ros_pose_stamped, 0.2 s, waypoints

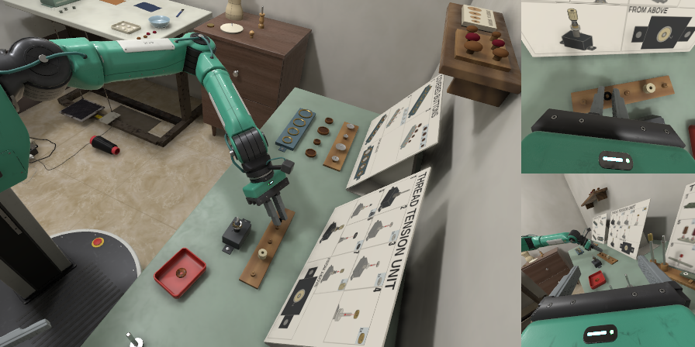R 552 -38 207, 30 95 -7, 94 -30 -17, 110. L 600 465 55, 61 -9 -79, -14 -99 0, 15. Camera 795 40 695, -37 59 -72, 79 60 8
right_pose: {position: {x: 0.5517, y: -0.0376, z: 0.2068}, orientation: {x: -0.625, y: -0.383, z: -0.512, w: 0.449}}
right_gripper: {position: 0.1100}
left_pose: {position: {x: 0.5998, y: 0.4649, z: 0.0547}, orientation: {x: 0.943, y: -0.066, z: 0.325, w: 0.024}}
left_gripper: {position: 0.0153}

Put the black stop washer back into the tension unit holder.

right_pose: {position: {x: 0.5515, y: -0.0380, z: 0.2069}, orientation: {x: -0.624, y: -0.383, z: -0.512, w: 0.449}}
left_pose: {position: {x: 0.5915, y: 0.4555, z: 0.1044}, orientation: {x: 0.944, y: -0.049, z: 0.325, w: 0.019}}
left_gripper: {position: 0.0000}
